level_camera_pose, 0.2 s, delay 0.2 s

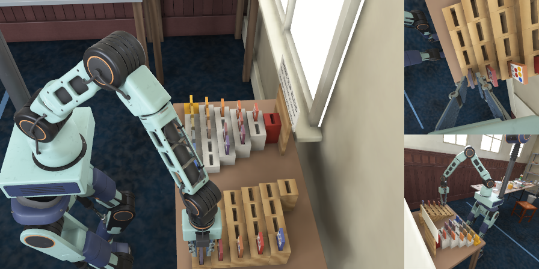R 3 1081 472, 0 100 0, 100 0 6, 26. Base. Camera 1153, 0 78 63, 100 0 0
R501770368500600500600500506026 B500500500

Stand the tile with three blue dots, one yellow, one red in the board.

R500773368500600500600500506026
